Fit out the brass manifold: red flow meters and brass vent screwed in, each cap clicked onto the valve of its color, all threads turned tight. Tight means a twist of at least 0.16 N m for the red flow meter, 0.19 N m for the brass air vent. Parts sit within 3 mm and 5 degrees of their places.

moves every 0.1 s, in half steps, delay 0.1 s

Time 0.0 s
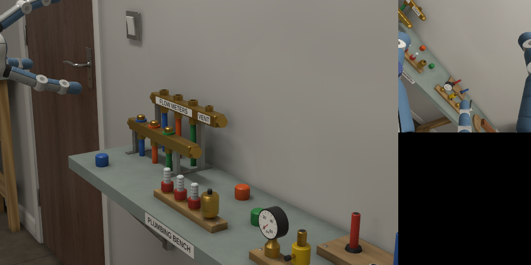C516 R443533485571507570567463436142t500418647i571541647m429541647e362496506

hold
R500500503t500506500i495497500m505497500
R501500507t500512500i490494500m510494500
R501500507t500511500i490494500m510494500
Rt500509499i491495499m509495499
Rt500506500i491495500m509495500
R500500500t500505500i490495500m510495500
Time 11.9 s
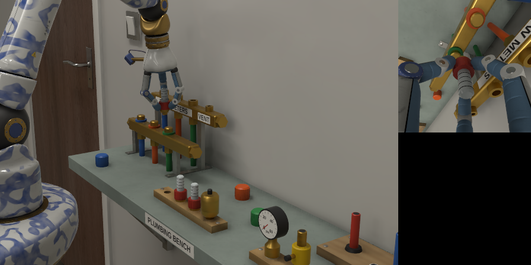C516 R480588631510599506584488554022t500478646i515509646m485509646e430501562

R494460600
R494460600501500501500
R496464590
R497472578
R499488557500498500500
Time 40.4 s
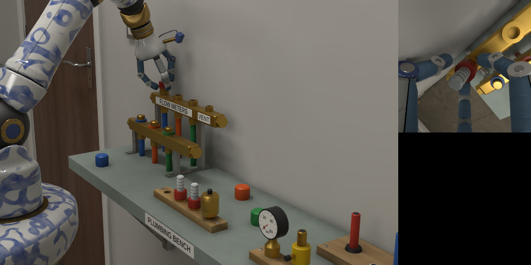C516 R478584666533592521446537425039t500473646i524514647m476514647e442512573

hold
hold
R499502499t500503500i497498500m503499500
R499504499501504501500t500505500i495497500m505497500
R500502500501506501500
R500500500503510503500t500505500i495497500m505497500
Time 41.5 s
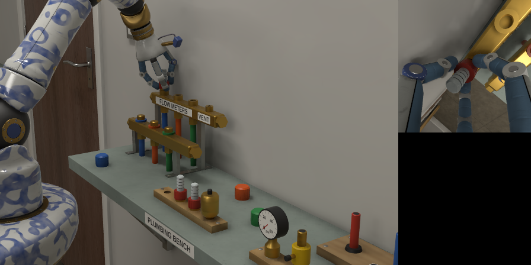C516 R478584666533592521421539453026t500481647i519509647m481512647e441512574

R500500500536602526500t500514492i477491488m519488489
R499498501538602525500m518488490
R500498503538602525500t500513494i477494490
R499498504538602525500i477497490m517486489
R499498504538602525500i475501491m516484489
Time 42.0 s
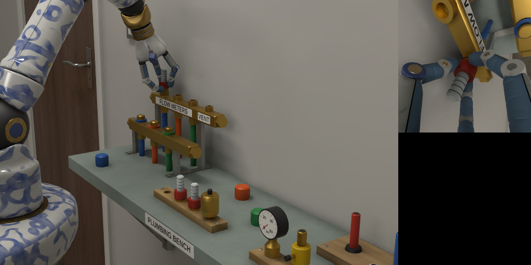C516 R478585665532592520414519548023t500483645i521501645m485514647e436511575

R499498504538602525500i473506491m514481489
R499498504538598525500i472511492m515480488
R498496507531576517500t501509496i474513493m515478487
R498496510521550510500
R501496510515536507500
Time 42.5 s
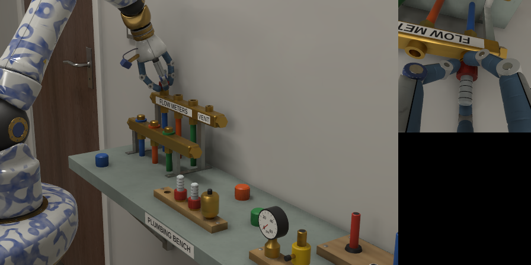C516 R478585665532593520480486597020t500485644i518496644m482511648e431510577

R501496510515534507500t501508497m518481486
R503496511515534507500
R504498510517538509500
R507498510527560513500t500510496i481500491m522491487
R507498510535586519500
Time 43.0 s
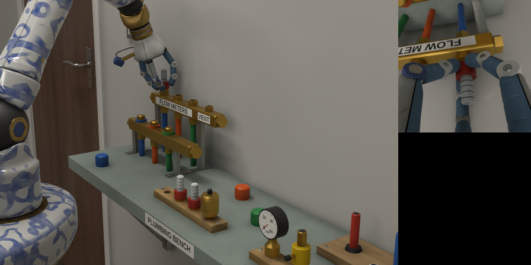C516 R477585665532593520512475596020t500485644i516500645m478507648e430510577

R508500509538600522500
R508500509538602522500
R508500509538602522500i480501491m519487488
R510502507539602523500
R510502507539602523500
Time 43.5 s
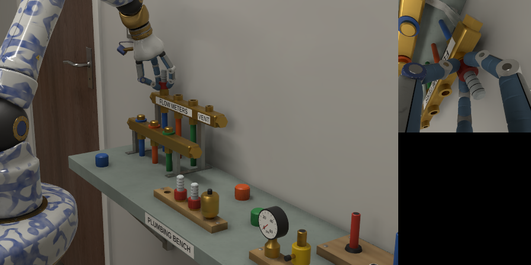C516 R477584665532592520585462537020t500485644i517497644m482510647e425509579

R511502506539604523500i479504492m516485490
R510500507538604522500i479507492m513482491
R511500506535598522500i479509492m510479491
R510500502528576517500t500512495i482513495m509475491
R510500499521552510500t500512494i485516497m508472491
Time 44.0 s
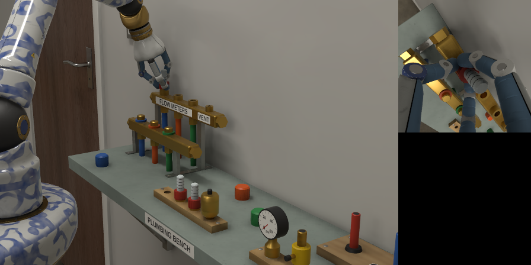C516 R477584666533592520582483446020t500484645i512490641m488518645e420510582

R501500499499496499500t501513493i486519498m508472490
hold
Rt501512493i485520497
hold
Rt501512494i483519497
Rt501510495i487513498m512478491
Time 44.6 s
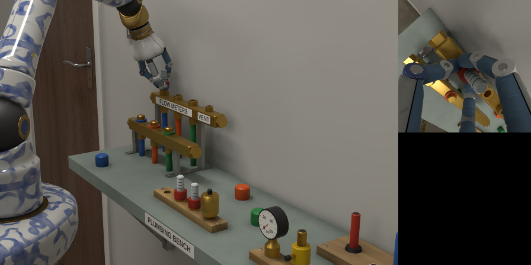C516 R477584666533592520580483443020t500485644i513491641m486519645e419510582

R504498496t500504498i494506500m506493498
R504496496t500499500i501500500m500500501
R503482494t500499500i501501500m499500500
R502466493t500499500i501502500m498500500
R499446482499494501500t500499499i501503499m498500499
R499436467494488500500t500497499i504504500m495501500
R504458438492480500500t500488501i514513503m489501501
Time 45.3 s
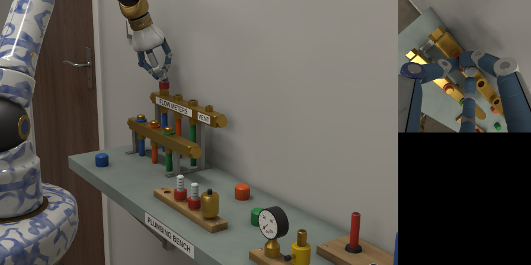C516 R476576664532593520582484445026t500483644i519491642m484519646e419508580

R510492407489474500500t500485502i515524504m486501501
R515514391486470500500t500488502i512519504m490499501
R516518390486470500500t500493501i504513502m495498500
R516518390486470500500i499506501m498498500
R516518390487472501500
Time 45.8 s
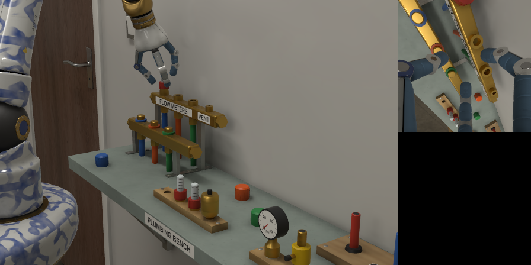C516 R480576636527595518593478472053t500466646i531516646m471518647e418497558

R515520391487472501500i499502500
R515520391487470501500
R515518391487470501500
R517518391487470501500
R517520391487470501500
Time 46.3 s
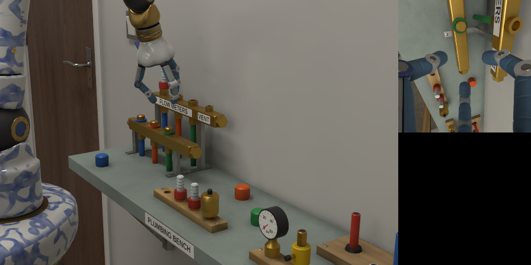C516 R483581610522596515597478497053t500466646i530517646m470518647e416493545

R516524393487470501500
R515528394489470503500
R516532396489470503500
R516542398489470503500
R516552404489470503500
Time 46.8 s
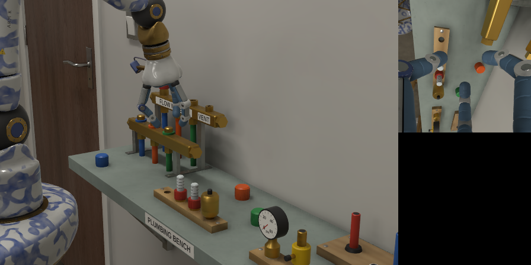C516 R487589578516598511594481529053t500466646i530517646m470518647e413492534

R513560421489470503500
R509566441490470501500
R505558465491474503500
R503544483493480501500
R501524496497488500500
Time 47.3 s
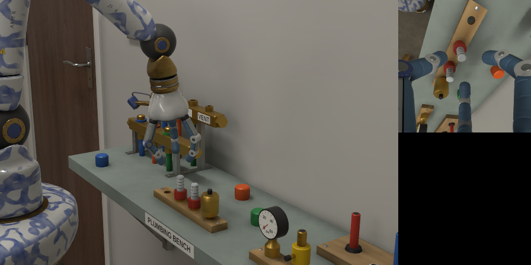C516 R489603565511599508585486551053t500466646i530517646m470518647e419492538

R500510500
hold
hold
R500498500
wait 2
R500498500
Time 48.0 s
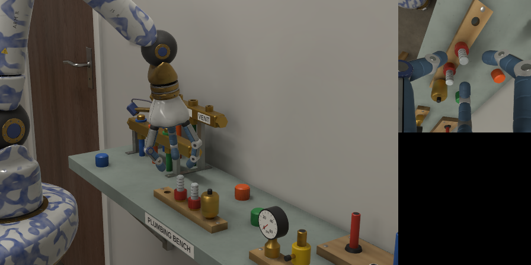C516 R489606564511599508583487554053t500466646i530517646m470518647e420493539

hold
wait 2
R503512500t500504500i496498500m504497500
R506526500
R508546500t500504500i496498500m504497500
R510558499t500504500i496498500m505497500
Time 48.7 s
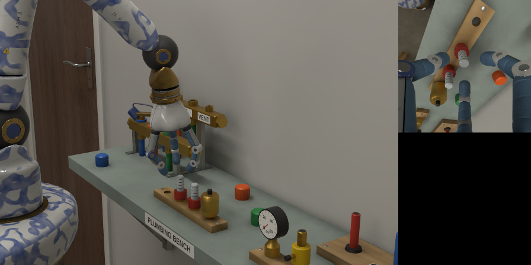C516 R490609564511599508583487554046t500469646i527516646m473515647e422493541

R510560499t500504500i496498500
R507554499499500499500t500504500i496498500m505497500
R504542499t500504500i496498500m505497500
R503528500t500504500i496497500m505497500
Rt500504500i496497500m505497500
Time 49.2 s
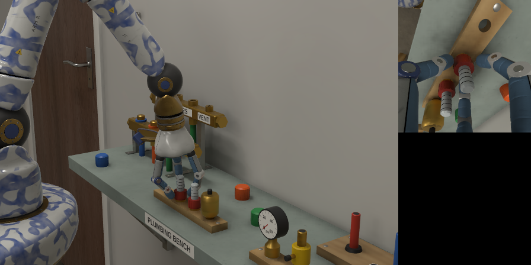C516 R491624564511599507583487554031t500476646i521513646m481511647e433498549

R500504500t500504500i496497500m505497500
Rt500504500i496498500m505497500
Rt500499500i496498500m501500499
Rt500503499i496498498m505497497
R500500500t500508497i490495495m511493494
Rt500510496i489494494m513492493
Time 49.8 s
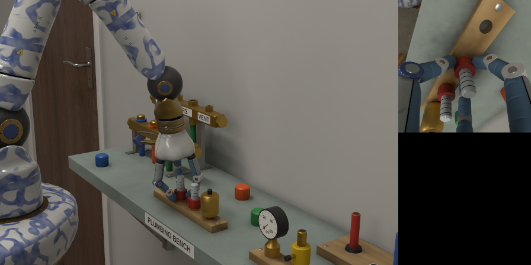C516 R491624564511599507583487554025t500478647i518510647m483510647e434498549

Rm512493494
R500496500
R500484500
R500468503i490494495
R498446516
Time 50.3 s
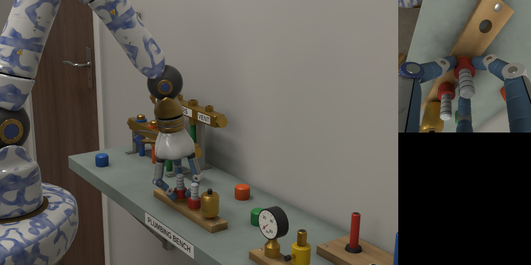C516 R491622564511599507583487554023t500479646i517510646m484509646e431497548

R498430535
R498428558500500503500t500510495i489493494m513493493
R499436576t500511495i487492493m515492492
R497446589t500513494i485491492m516491491
R496452593
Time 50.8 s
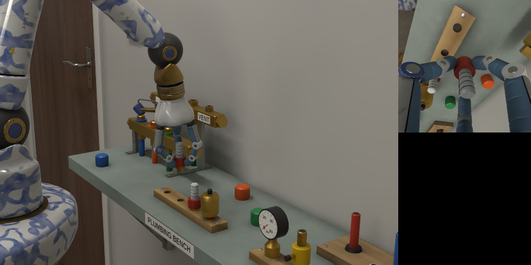C516 R491607575510599507583487554023t500480646i517510646m485509646e424495546

R496456596
R497460598499500501500
R497462598
R495464599501500501500
R497462598
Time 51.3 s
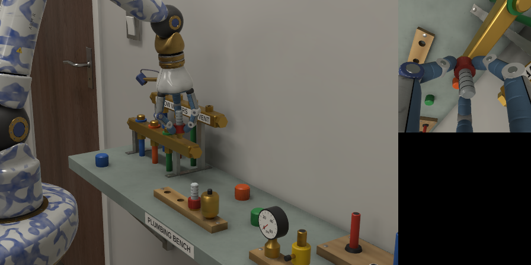C516 R490594604510599505583489554022t500480646i517510646m485509646e425498557

R497462598501500501500
R497462598
R495462599
R497462598
R497464595501500501500
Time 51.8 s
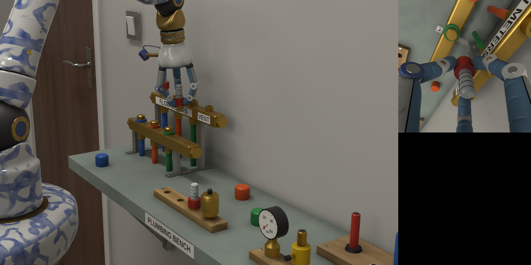C516 R490585627509599505584489554022t500480646i517510646m485509646e427503568

R497468586
R499474576
R499488554500500500500
R499502534
R500506514
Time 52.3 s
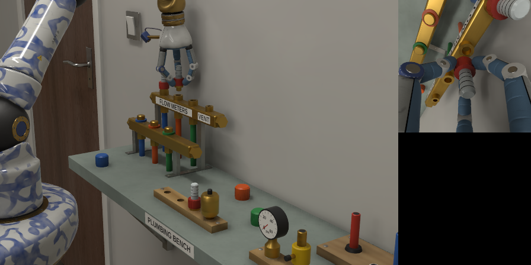C516 R489578648508600505584490554022t500480646i517510646m485509646e432514581

hold
R500498500
hold
hold
R501500499
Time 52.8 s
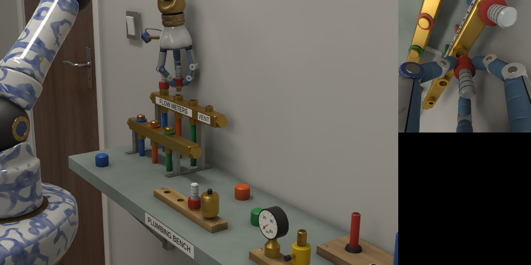C516 R489579651508600505584490554022t500480646i517510646m485509646e433515583

R500504497i486490492m515490492
R499508499
R497510497
R499510499
R500510500
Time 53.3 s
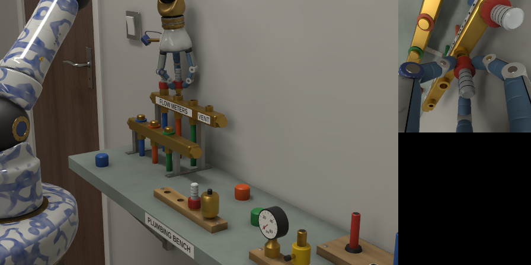C516 R489581650508600505584490554022t500479646i517509646m485508646e433515583

R500512500t500511496i488492494m512492494
R500510500t500509496i490493495m510494495
R501498501t500510496m511493495
Rt500510496i490494495m510494495
hold
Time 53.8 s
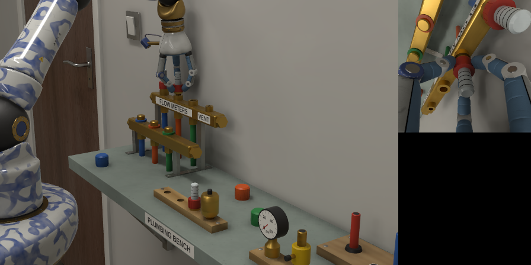C516 R489582650508600505584491554023t500478647i517508646m484508646e433515583

Rm510495495
hold
hold
R500500500
R500502500
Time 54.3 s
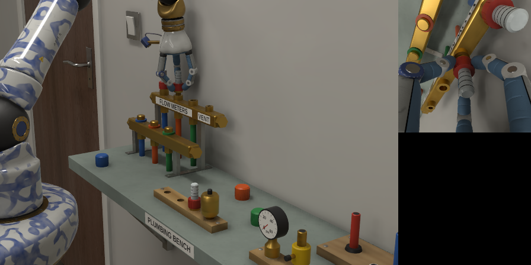C516 R489582650508600505584490554023t500478647i517509646m485508646e433515583

R500504500
hold
Ri491494495
hold
Rt500511495
R500500500503500497500i490494495m510494495
R497500500509500489500t500512494i489493494m512493494
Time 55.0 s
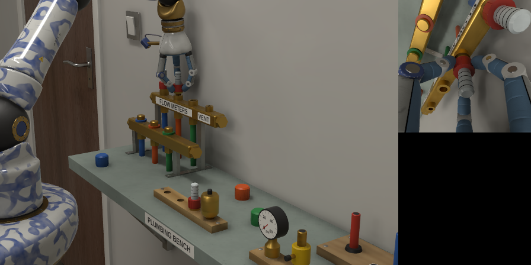C516 R489582650508600505584490554023t500478646i517509646m485508646e433515583

R496500499514500480500t500514494i487492493m513492493
R496500499516500476500i486491492m514492492
R497500500516500476500t500514494
R499502501515500478500
R500502500514506480500
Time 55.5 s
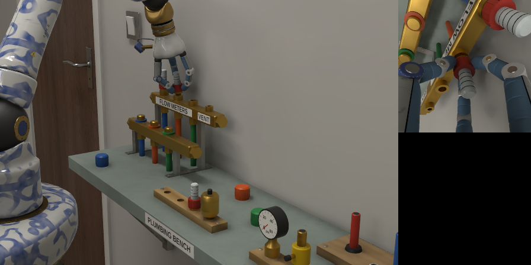C516 R488582650526595517580469552022t500479646i517509646m485508646e423506574

R501502501517526492500
R503502503520548506500
R504502501525568515500
R504504501529580519500
R504504501531586520500
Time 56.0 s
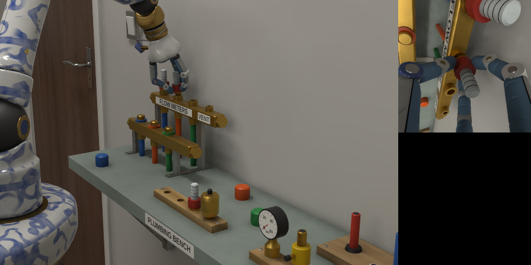C516 R488582649533592521593465512022t500479646i517509646m485508646e418504574

R504504501531586520500
R503504503529586519500
R503504503529586519500
R504504504532586519500i484490491m512491495
R504504504528576517500
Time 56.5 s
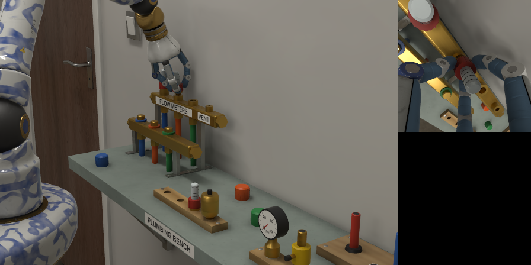C516 R487582649532592520580485442022t500479646i518509647m486509645e415505576

R504504504517546509500
hold
hold
R504500507t500512495i486491492m511492496
R506498509500496497500t500506498i493496497m505496498
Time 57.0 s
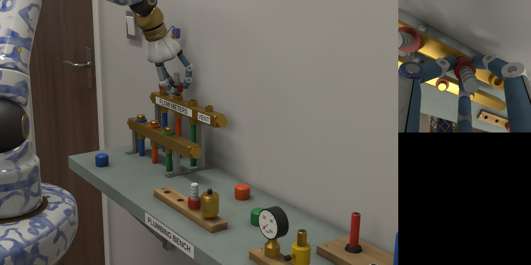C516 R487582649533592520555499416022t500479646i518509647m485508645e413506578

R506498509496482496500t500499500i501500500m501500500
R504498507490466490500m500500499
R503500506480438483500t500498500i502500500m500500499
R501502504471412478500t500498500i502501500m500500499
R503502503465398475500t500496500i503502500m500501500
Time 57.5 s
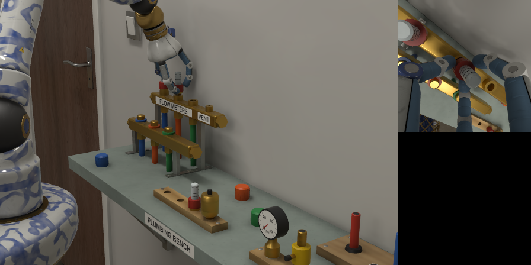C516 R488582650533592521579485440028t500477646i520510647m481510646e415505576

R501500501464396474500t500498500i503502500m500502500
R500498500464396474500
R500498500464396474500
R500500500462396475500
R500500500462396475500i501501500m498501500
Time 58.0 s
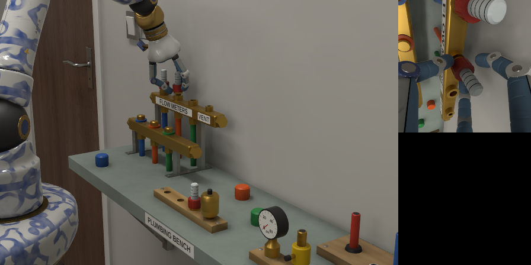C516 R488582650533592522588461527033t500475646i523512647m480511646e419504573

R500500500464396474500
R501498499465398475500
R500498500464398477500
R500500500462396475500
R500500500464396474500t500499500m499501500
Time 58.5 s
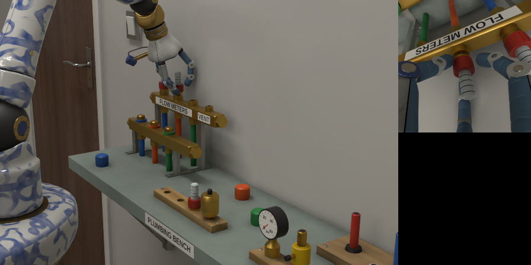C516 R488582650532592522517472594035t500475646i523513647m479512646e424503570

R500498500464396474500
R500498500464398474500m498501500
R500500500464398474500t500499500
R500500500462398475500
R500500500462396475500m500500501
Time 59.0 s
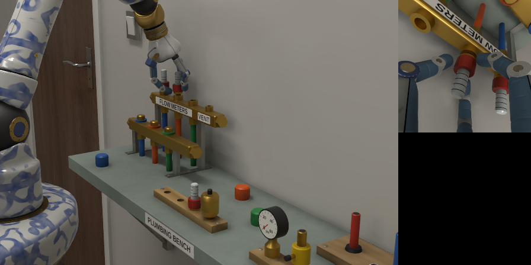C516 R488582650533592522429509570037t500474646i524513647m477513646e428503568

R500500500464396474500
R499500499464396474500
R499498499464398474500
R500500500462398475500
R500500500464398477500
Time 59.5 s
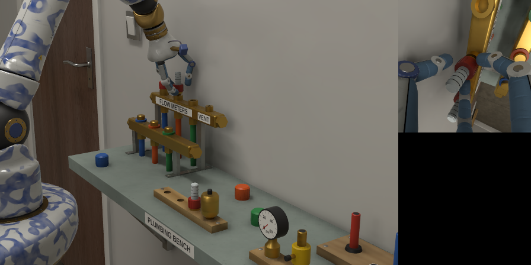C516 R488582650533592521410537477038t500473646i524513647m477513647e432504566

R500500500466402477500
R500500500479438484500
R500500500492478494500
hold
hold
